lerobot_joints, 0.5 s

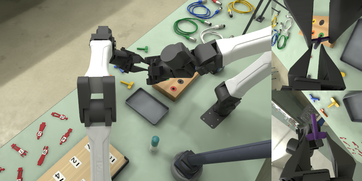R joints 54 -26 136 19 120 -36, 322 -127 156, 80 24 -55, -59 37 -71, 41. L joints 39 51 51 61 34 55, 341 -135 141, -40 -75 -53, -31 65 -69, 19. Camera -42 302 777, 42 -41 -81, -67 -74 3
{"right_j1.pos": 53.7, "right_j2.pos": -25.7, "right_j3.pos": 135.7, "right_j4.pos": 19.3, "right_j5.pos": 120.5, "right_j6.pos": -35.6, "right_grip.pos": 54, "left_j1.pos": 38.9, "left_j2.pos": 50.6, "left_j3.pos": 51.3, "left_j4.pos": 61.3, "left_j5.pos": 33.5, "left_j6.pos": 55.1, "left_grip.pos": 25}

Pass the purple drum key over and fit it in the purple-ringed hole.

{"right_j1.pos": 52.1, "right_j2.pos": -25.8, "right_j3.pos": 135.4, "right_j4.pos": 22.0, "right_j5.pos": 121.0, "right_j6.pos": -29.8, "right_grip.pos": 41, "left_j1.pos": 36.5, "left_j2.pos": 50.6, "left_j3.pos": 50.5, "left_j4.pos": 68.1, "left_j5.pos": 32.7, "left_j6.pos": 49.7, "left_grip.pos": 25}
